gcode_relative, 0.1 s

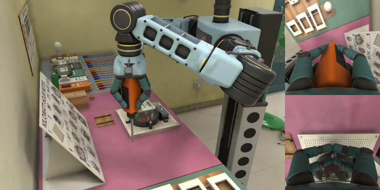R 397 -60 45, 0 0 -100, -96 -27 0, 0, tips 19 -6 109, 19 7 109, -19 7 109, -19 -8 109. L 433 388 302, 0 0 -100, 100 -9 0, 19, tips 19 17 130, 19 -18 130, -19 -17 130, -19 17 130. Base. Camera 447 973 612, -7 -89 -45, -100 8 -1

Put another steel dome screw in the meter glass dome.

T1 G91 G1 X-0.5 Y-0.9 Z-0.5
T2 G91 G1 X0.0 Y0.0 Z0.0 A0.0 B0.0 C0.0 S4.6
